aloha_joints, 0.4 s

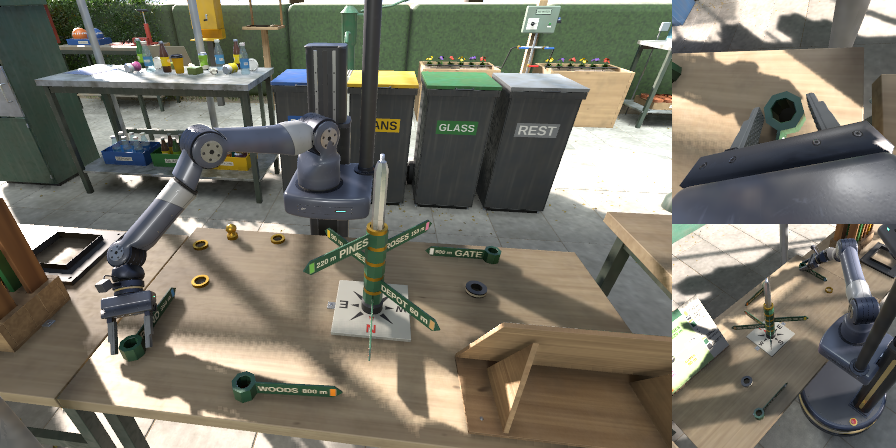R joints 43 88 40 65 51 71, 663 -353 27, 71 30 -64, 39 -92 -1, 64. Torso joints 439. Base. Camera 1167 200 729, -84 -11 -54, -13 99 0
[0.756, 1.531, 0.692, 1.142, 0.884, 1.234, 0.58, 0.439, 0.000, 0.000, 0.000]

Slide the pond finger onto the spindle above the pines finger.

[0.757, 1.530, 0.693, 1.141, 0.885, 1.234, 0.32, 0.439, 0.000, 0.000, 0.000]
